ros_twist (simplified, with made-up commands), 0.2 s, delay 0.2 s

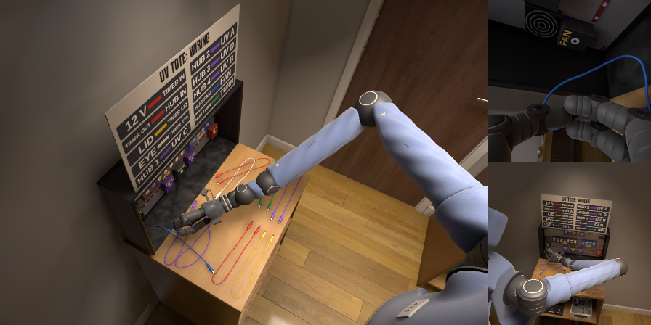R 773 140 123, 29 93 -23, 9 -27 -96, 0, tips 0 -10 158, 15 3 159, -15 7 160. Base. Camera 311 341 1132, 41 -45 -79, -68 -73 7

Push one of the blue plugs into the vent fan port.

twist: {linear: {x: 0.026, y: 0.018, z: -0.001}, angular: {x: -0.10, y: -0.72, z: 0.04}}
gripper: {position: 0.000}
thumb: {thumb_x: 0.000, thumb_y: 0.000, thumb_z: 0.000}
index: {index_x: 0.000, index_y: 0.000, index_z: 0.000}
middle: {middle_x: 0.000, middle_y: 0.000, middle_z: 0.000}
cmd_vel: {linear: {x: 0.000, y: 0.000}, angular: {z: 0.00}}
